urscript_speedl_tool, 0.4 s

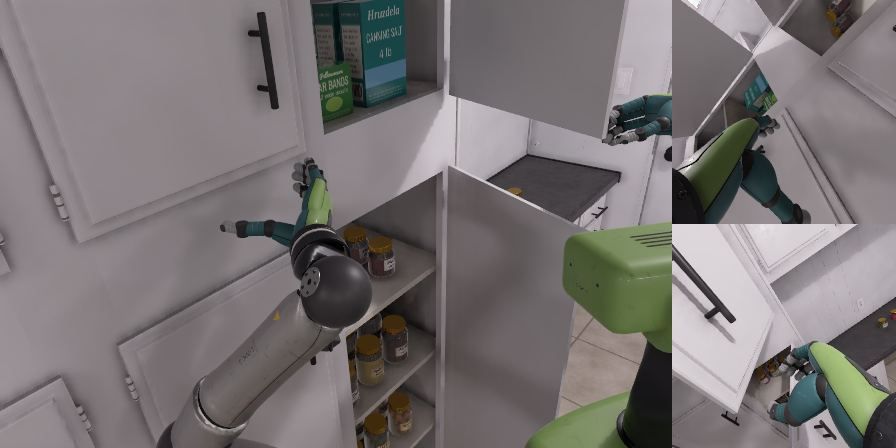R 450 294 812, -92 37 -13, -14 -2 99, 47, tips 15 14 124, 21 76 125, 4 77 125, -12 77 122, -28 83 109. L -124 279 609, -81 -14 57, -58 2 -81, 96, tips 16 23 117, 21 -117 117, 4 -118 119, -12 -118 115, -28 -115 94. Camera 742, -4 47 88, 100 9 0

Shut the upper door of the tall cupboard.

speedl(in_tool([0.146, 0.046, 0.008, -0.05, 0.53, 0.06]), a=5) # right
rq_move(165) # right
set_thumb([0.000, 0.011, 0.000]) # right
set_index([0.000, -0.016, 0.000]) # right
set_middle([0.000, -0.016, 0.000]) # right
set_ring([0.000, -0.015, 0.000]) # right
set_little([0.000, -0.014, 0.000]) # right
speedl(in_tool([0.005, 0.024, 0.003, -0.02, 0.00, -0.02]), a=5) # left
rq_move(0) # left
set_thumb([0.000, 0.000, 0.000]) # left
set_index([0.000, 0.000, 0.000]) # left
set_middle([0.000, 0.000, 0.000]) # left
set_ring([0.000, 0.000, 0.000]) # left
set_little([0.000, 0.000, 0.000]) # left
